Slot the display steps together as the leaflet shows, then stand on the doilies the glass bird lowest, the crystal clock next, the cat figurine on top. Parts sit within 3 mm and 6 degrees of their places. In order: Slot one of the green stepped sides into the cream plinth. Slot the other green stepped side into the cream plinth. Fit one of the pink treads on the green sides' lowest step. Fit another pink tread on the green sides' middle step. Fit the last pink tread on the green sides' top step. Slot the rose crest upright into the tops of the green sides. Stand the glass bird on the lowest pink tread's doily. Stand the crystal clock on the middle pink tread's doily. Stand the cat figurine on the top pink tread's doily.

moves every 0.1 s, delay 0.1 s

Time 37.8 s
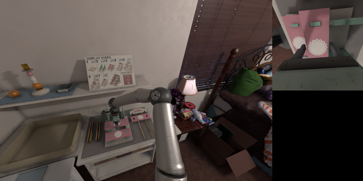C531 R462667379500600501474499597084e531567336

hold
R501489500
R503478502e506494495
R512470508
R522467516499500499500
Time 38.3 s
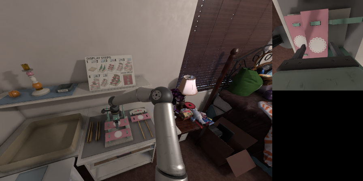C531 R463660380500600501474499597084e534564334

R530466521
R534470525
R539483529
R541498530
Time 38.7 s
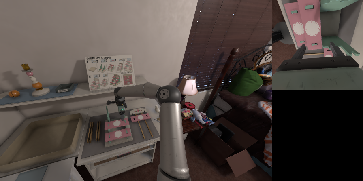C531 R477647390500600500474500597084e541562331

R541513530e521514509
R539523529e520519512
R537530527501500500500e517520512
R535533525e516522512
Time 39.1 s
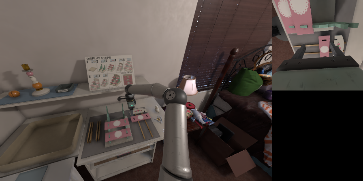C531 R495653402500600500474501597084e550569336

R533536523
R531538521500500500500
R527536519
R524532516
